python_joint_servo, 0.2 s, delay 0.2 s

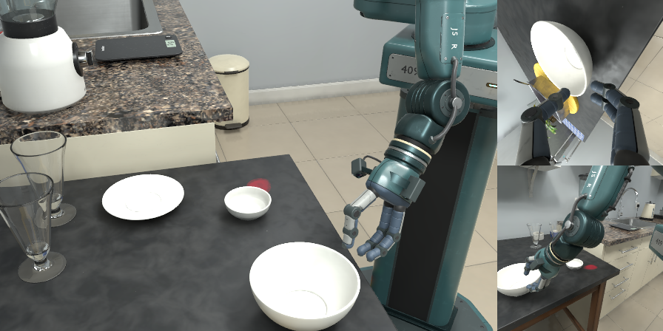R joints 85 -119 61 97 -105 31 -15, 500 11 96, 65 -17 -74, -61 47 -64, 27, tips 0 -21 122, 10 20 123, -10 20 123. Torso joints 759. Camera 1064 180 565, -73 -45 -51, -53 85 0
arm.servo_j([1.490, -2.080, 1.060, 1.693, -1.827, 0.543, -0.266])
arm.gripper.move(0.027)
arm.move_thumb(0.000, -0.021, 0.122)
arm.move_index(0.010, 0.020, 0.123)
arm.move_middle(-0.010, 0.020, 0.123)
torso.move(0.759)

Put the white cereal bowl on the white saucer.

arm.servo_j([1.487, -2.045, 1.198, 1.585, -1.911, 0.541, -0.202])
arm.gripper.move(0.019)
arm.move_thumb(0.000, -0.015, 0.120)
arm.move_index(0.010, 0.016, 0.123)
arm.move_middle(-0.010, 0.016, 0.123)
